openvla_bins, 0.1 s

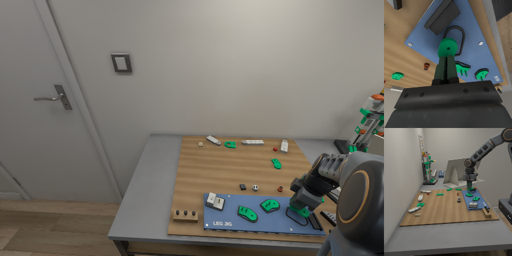R 363 261 597, -12 77 63, -55 47 -69, 4. Base. Camera 622, 0 -82 -57

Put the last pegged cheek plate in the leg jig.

127 130 128 128 128 128 0 128 128 128
